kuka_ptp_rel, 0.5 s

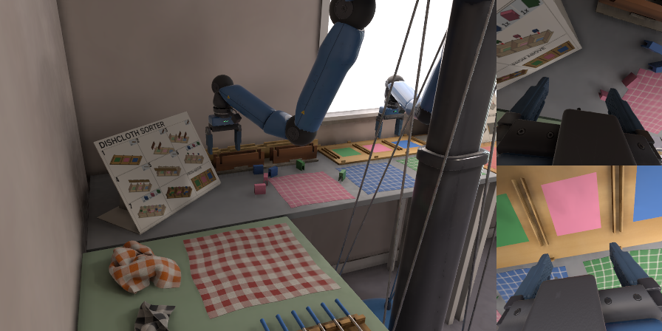R joints 19 15 89 0 -104 -15, 504 -362 102, 0 0 -100, -6 -100 0, 94. L joints 31 14 100 0 -114 -31, 449 439 159, 0 0 -100, 0 -100 0, 94. Torso joints 762. Base. Camera -789 868 629, 85 -36 -38, -39 -92 0

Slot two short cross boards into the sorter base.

R: PTP_REL {A1 -0.06, A2 0.00, A3 -0.06, A4 -0.01, A5 0.05, A6 0.06}
L: PTP_REL {A1 -0.04, A2 -0.02, A3 -0.18, A4 0.00, A5 0.18, A6 0.04}
SET_torso({t1 -14.0})
